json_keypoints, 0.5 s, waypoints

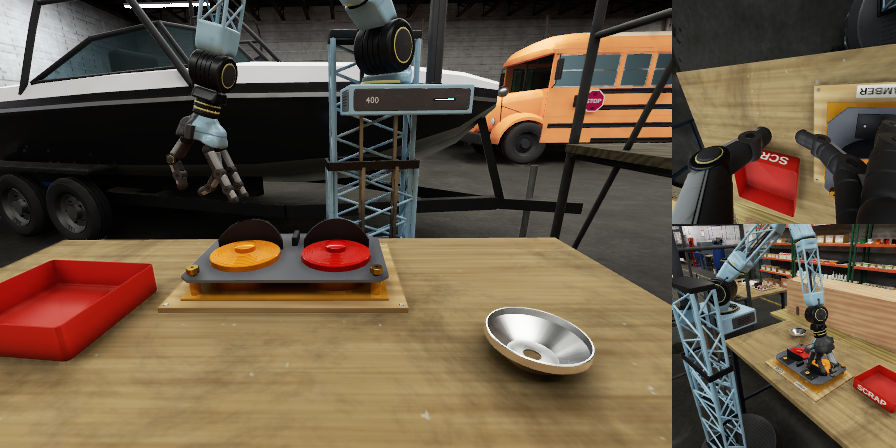R 250 -534 176, -2 -30 -95, 26 92 -30, 31, tips 0 -29 176, 30 123 159, 0 25 178, -30 123 159. Base. Camera 1129 -262 341, -95 10 -31, 11 99 -1
{"arm": {"points": [253.1, -497.4, 290.0, 243.8, -557.2, 183.3, 257.0, -510.2, 168.1], "thumb": [0.0, -29.0, 175.6], "index": [30.3, 122.6, 158.9], "middle": [0.0, 25.5, 177.6], "ring": [-30.3, 122.6, 158.9]}, "base": [0.0, 0.0, 0.000]}

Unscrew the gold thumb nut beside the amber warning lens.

{"arm": {"points": [356.5, -365.4, 331.0, 349.1, -393.6, 211.8, 364.8, -344.8, 210.3], "thumb": [0.0, -28.6, 175.7], "index": [30.3, 125.7, 155.9], "middle": [0.0, 25.2, 177.7], "ring": [-30.3, 125.7, 155.9]}}
